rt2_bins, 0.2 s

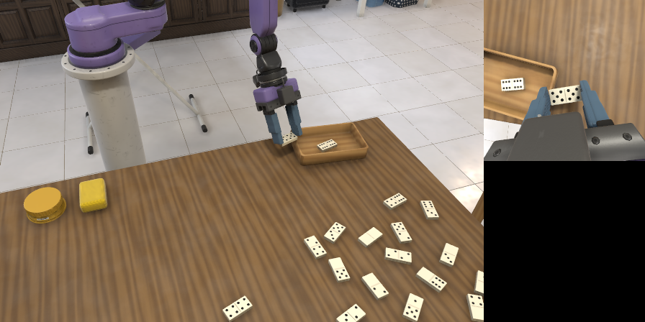R 442 106 73, 42 -22 -88, -46 -89 0, 47. Camera 713 -635 675, -35 66 -66, 89 46 -1

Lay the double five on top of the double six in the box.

0 152 151 126 128 127 122 154
